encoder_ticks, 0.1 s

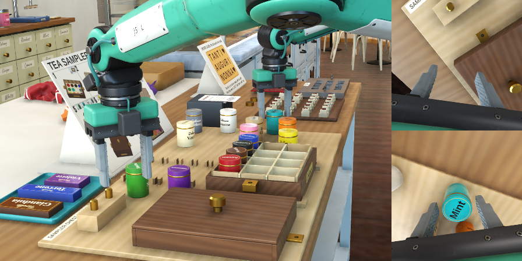R joints 94 66 -107 108 -93 77 -78, 535 -380 67, 0 0 -100, -86 -50 0, 61. L joints 111 48 -123 89 105 -73 -10, 641 348 130, 0 -1 -100, -70 -71 1, 63. Torso joints 555. Base. Camera 231 1196 451, 31 -92 -26, -95 -31 -3
3118,2796,830,3276,995,2920,1161,61,3306,2599,647,3066,3238,1221,1937,63,555,0,0,2048

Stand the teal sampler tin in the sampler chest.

3118,2796,830,3276,996,2921,1161,35,3306,2599,647,3066,3238,1221,1937,63,555,0,0,2048
